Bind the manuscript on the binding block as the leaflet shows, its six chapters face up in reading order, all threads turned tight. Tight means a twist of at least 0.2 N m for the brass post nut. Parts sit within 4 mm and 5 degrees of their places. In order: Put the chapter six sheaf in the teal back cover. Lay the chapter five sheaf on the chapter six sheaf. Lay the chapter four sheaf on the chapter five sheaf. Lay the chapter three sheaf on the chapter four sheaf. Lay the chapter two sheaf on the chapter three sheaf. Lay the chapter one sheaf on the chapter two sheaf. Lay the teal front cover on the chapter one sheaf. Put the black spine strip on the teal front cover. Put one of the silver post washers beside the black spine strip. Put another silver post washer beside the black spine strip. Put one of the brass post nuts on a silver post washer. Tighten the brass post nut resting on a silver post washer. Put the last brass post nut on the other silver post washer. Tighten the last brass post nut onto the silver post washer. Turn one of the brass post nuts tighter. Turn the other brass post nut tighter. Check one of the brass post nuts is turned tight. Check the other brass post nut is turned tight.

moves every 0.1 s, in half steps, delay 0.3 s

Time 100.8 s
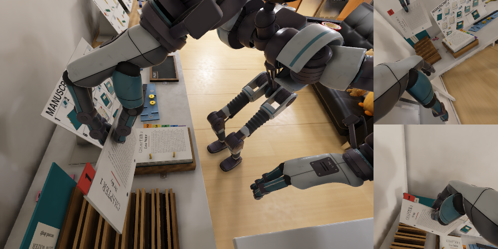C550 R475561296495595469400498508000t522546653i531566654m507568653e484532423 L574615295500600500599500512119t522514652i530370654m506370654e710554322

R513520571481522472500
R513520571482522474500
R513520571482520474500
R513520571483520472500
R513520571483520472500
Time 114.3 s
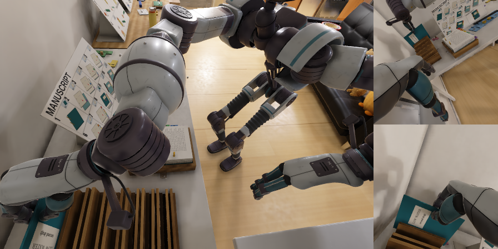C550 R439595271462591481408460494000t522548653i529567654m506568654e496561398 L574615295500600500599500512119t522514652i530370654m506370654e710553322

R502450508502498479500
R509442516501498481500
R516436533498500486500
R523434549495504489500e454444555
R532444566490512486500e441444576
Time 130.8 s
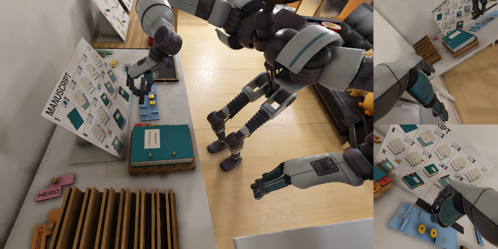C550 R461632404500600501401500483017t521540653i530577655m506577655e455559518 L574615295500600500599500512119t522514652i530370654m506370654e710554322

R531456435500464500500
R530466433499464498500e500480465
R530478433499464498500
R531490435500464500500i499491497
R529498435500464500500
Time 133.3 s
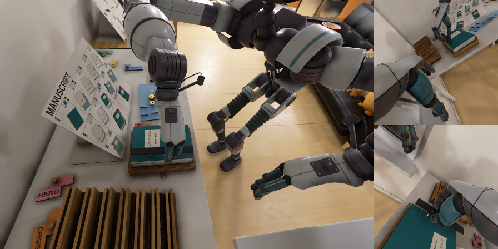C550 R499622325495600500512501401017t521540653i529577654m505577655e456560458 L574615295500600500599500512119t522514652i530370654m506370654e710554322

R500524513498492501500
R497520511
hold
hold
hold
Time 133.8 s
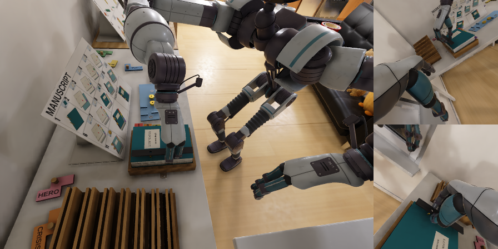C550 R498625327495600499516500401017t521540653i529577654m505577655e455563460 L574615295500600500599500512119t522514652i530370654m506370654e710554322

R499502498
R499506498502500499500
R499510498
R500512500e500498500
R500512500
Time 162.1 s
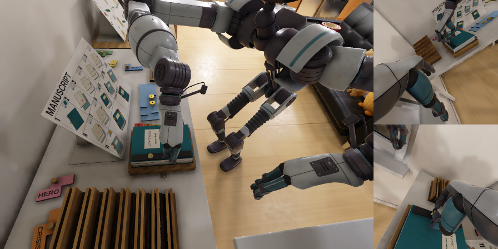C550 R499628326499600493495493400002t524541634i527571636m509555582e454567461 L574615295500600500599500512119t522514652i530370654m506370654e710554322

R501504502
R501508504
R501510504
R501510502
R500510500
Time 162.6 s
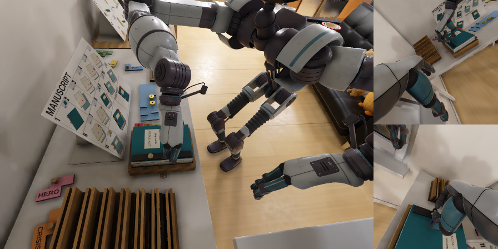C550 R499629326499600493495493400002t525541634i527571636m509555584e454567461 L574615295500600500599500512119t522514652i530370654m506370654e710554322

R499510498e499498502
R499508498
R500508500
R500508500
R500510500
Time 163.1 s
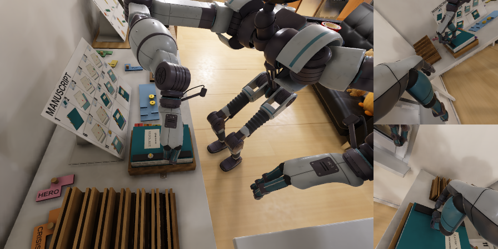C550 R499632326499600493495493400002t525540634i527571636m509555584e454568461 L574615295500600500599500512119t522514652i530370654m506370654e710555322

R500510500
R500500500
hold
hold
hold
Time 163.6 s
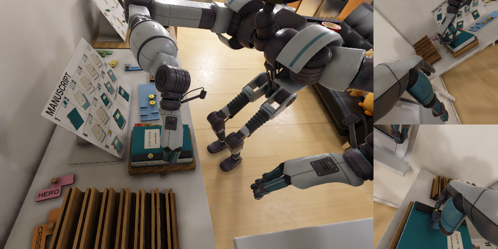C550 R499634326499600493495493400001t525541633i527570636m509555585e454569461 L574615295500600500599500512119t522514652i530370654m506370654e710555322

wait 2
Rt500502499
Rt500501500i500499500
Rt500499500i500501500
hold
Rt500498500i500502500
Rt500498500i500503500m500500501
Rt500495500i499507500m500499504
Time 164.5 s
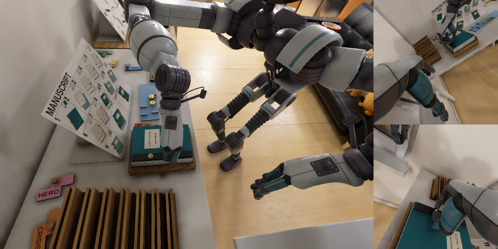C550 R499633326499600493495493400002t525541634i527571636m509555585e454569461 L574615295500600500599500512119t522514652i530370654m506370654e710555322

Ri499508500m500499506
Rt500497500m500500506
Rt499500500
Rm500500502
Rt500501500
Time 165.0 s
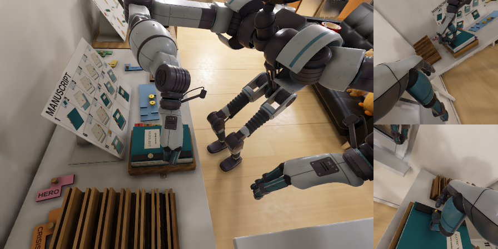C550 R499633326499600493495493400009t525536634i526577636m509554588e454569461 L574615295500600500599500512119t522514652i530370654m506370654e710555322

Rm500500501
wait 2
R499482504500502500500t500496500i500503500
R497466509500506500500t500494500i499506499
R492462523500514500500
R487472539500520500500
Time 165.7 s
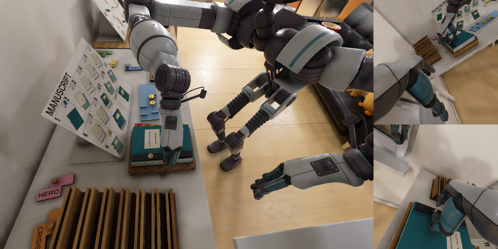C550 R499633326499600493495493400011t524536634i526580636m509554593e454569461 L574615295500600500599500512119t522514652i530370654m506370654e710555322

R481478554502528499500i500501500
R479480563502532499500
R478480567502536499500e497472547
R476480568502538499500e499470546
R477484569504538499500e499478544
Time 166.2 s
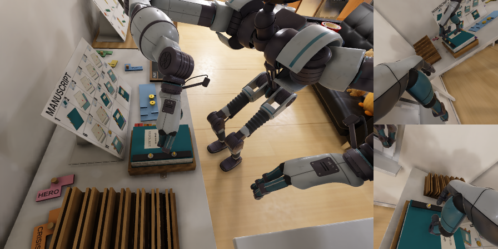C550 R496625336498600494476494403019t524531634i525586635m509554593e453564468 L574615295500600500599500512119t522514652i530370654m506370654e710555322

R475490570504538499500e500482542
R475496570504538499500e500482542
R475500570504538499500e501488537
R475500570504538499500e501490537
R477506569504538499500e501492533
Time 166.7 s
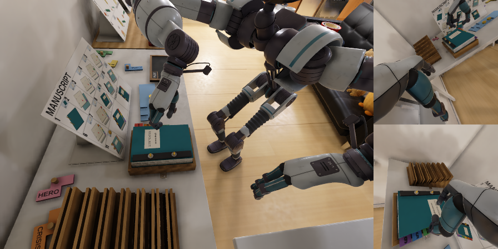C550 R489621355498600495445495417019t524531634i525586635m509554593e452558482 L574615295500600500599500512119t522514652i530370654m506370654e710555322

R477516569504538499500e501498531
R475528570504538499500e500502534
R475538570504538499500
R475542570504538499500
R477542569502538499500
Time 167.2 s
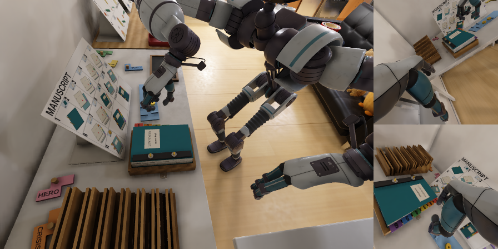C550 R483623374498600497419497441019t524531634i525586635m509554593e452557493 L574615295500600500599500512119t522514652i530370654m506370654e710554322

R475542570502538499500
R477542569504536499500
R478540565504534499500e500514529
R482536558504530499500
R485532546502526499500
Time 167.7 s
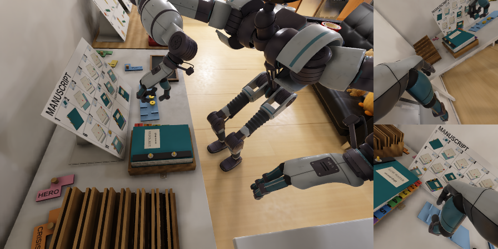C550 R476633393499600498404499473019t524531634i525586635m509554593e452562503 L574615295500600500599500512119t522514652i530370654m506370654e710554322

R487534535502520499500
R490532524502512499500
R495520512502506499500
hold
hold
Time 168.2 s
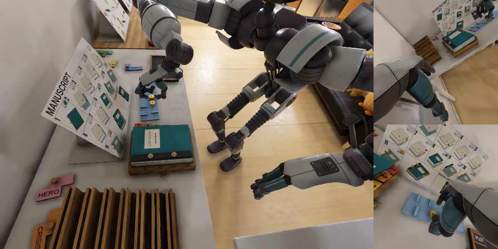C550 R471643406500600499400500496019t524531634i525586635m509554593e452568510 L574615295500600500599500512119t522514652i530370654m506370654e710554322

hold
R500502500
R500506500
R500510500
R500512500
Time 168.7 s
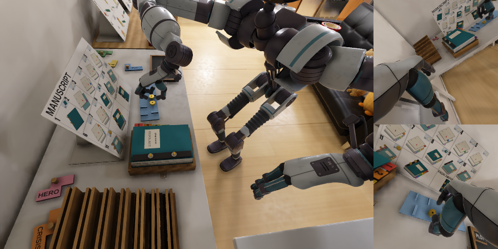C550 R471644406500600500400500498019t524531634i525586635m509554593e452569510 L574615295500600500599500512119t522514652i530370654m506370654e710554322

R500510500
R500510500
R500510500
R500510500
R500510500
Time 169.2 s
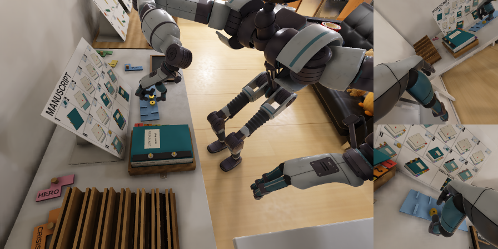C550 R471647406500600500400500498019t524531634i525586635m509554593e452570510 L574615295500600500599500512119t522514652i530370654m506370654e710554322

R502510499
R502510499
R500510500
R500512500
R500512500
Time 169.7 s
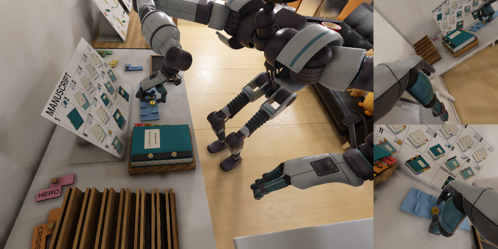C550 R471650406500600500400500498019t524531634i525586635m509554593e452572509 L574615295500600500599500512119t522514652i530370654m506370654e710554322

R500510500
R500510500
R500508500
R500500500
hold
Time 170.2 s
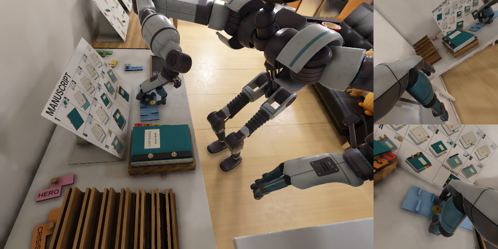C550 R471652406500600500400500498019t524531634i525586635m509554593e451574509 L574615295500600500599500512119t522514652i530370654m506370654e710554322

R500500500i500500501
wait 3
Rt500502500i500498500
Rt500505500i500495500
hold
Ri501495500
Ri501495500
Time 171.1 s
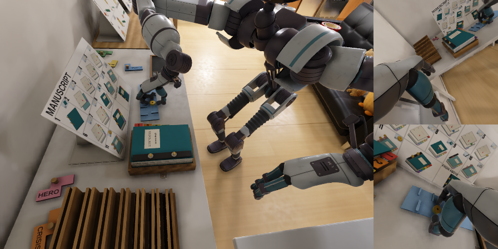C550 R471652406500600500400500498019t524531634i525586635m509554593e451574509 L574615295500600500599500512119t522514652i530370654m506370654e710554322

Rt500501499i501495500
Rt500502499i500495500
Rt500499500i500499500
Rt500502499i500498499m500500498
Rt501505498i501496498m500499496
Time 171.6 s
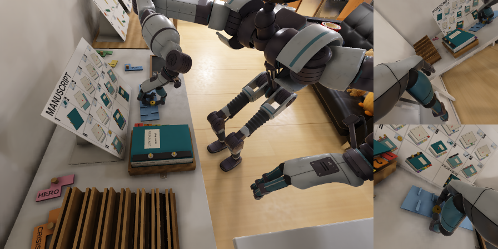C550 R471652406500600500400500498010t524535634i527578635m509554593e451574509 L574615295500600500599500512119t522514652i530370654m506370654e710554322

Rt501506497i501495497
Rt501507498i501493498m500500496
Ri501493498m500500496
Rm500500496
Rm500500496
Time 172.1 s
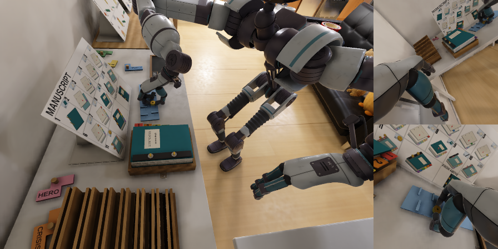C550 R471652406500600500400500498008t524536632i527577635m509554589e451574509 L574615295500600500599500512119t522514652i530370654m506370654e710554322

R500498500m500500496
R499482498500498500500
R500464492500496500500m500500497
R503452480500490500500
R505446467500484500500m500501498
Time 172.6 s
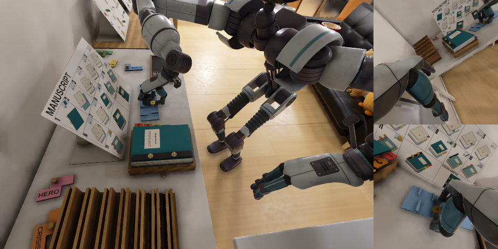C550 R471652406500600500400500498008t525537633i526576635m509554583e451574509 L574615295500600500599500512119t522514652i530370654m506370654e710554322

R504440451500476500500
R505432438500468500500m500502498
R507428431500464500500e503456476 Le500500500
R506426429500464500500e505454474
R506434427499462498500
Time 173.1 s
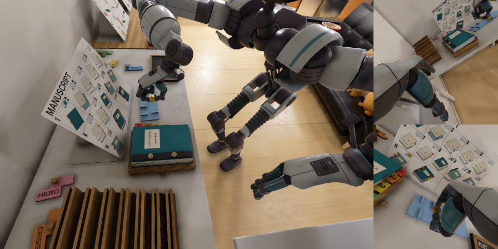C550 R472639399500600500401500486008t525537633i526576635m509555580e452567507 L574615295500600500599500512119t522514652i530370654m506370654e710554322

R506448427498462499500
R506470427498462499500
R506492427498462501500
R506502427498462501500
R507502427498462499500e498508465
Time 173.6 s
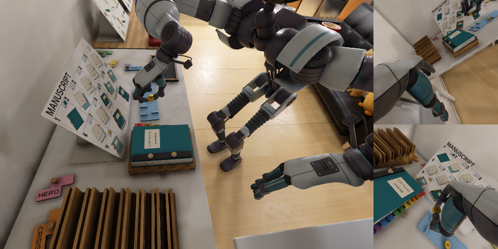C550 R474622380500600501412500453009t525537633i526576635m509556578e453558499 L574615295500600500599500512119t522514652i530370654m506370654e710554322

R507504427498462499500e498508465
R506508427498462499500
R506510427498462499500
R506512427498462501500
R506514427498462501500
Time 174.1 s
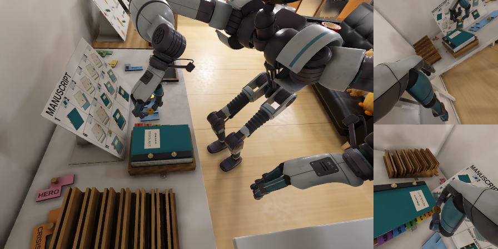C550 R476621359500600501436501423009t525537633i526576635m509556578e452559486 L574615295500600500599500512119t522514652i530370654m506370654e710555322

R506512427498462499500
R506512429498464499500
R505512434498466499500e506514450
R506512442498470499500e506514457
R504510451498474501500e505520461
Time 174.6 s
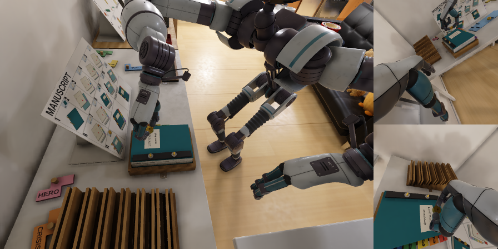C550 R477623341500600501464501407009t525537633i526576635m509556578e452564476 L574615295500600500599500512119t522514652i530370654m506370654e710555322

R504518463500480500500e504524465
R500518473500486500500
R500514485
R501504496498498499500
hold
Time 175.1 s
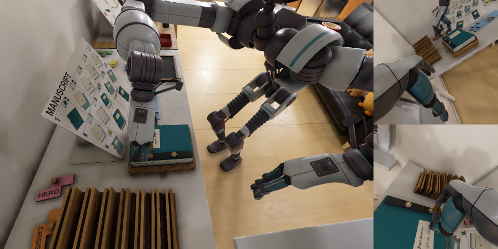C550 R479626326500600501490501401009t525537633i526576635m509556578e454568463 L574615295500600500599500512119t522514652i530370654m506370654e710554322

hold
hold
R500504500
R502508499
R502510501
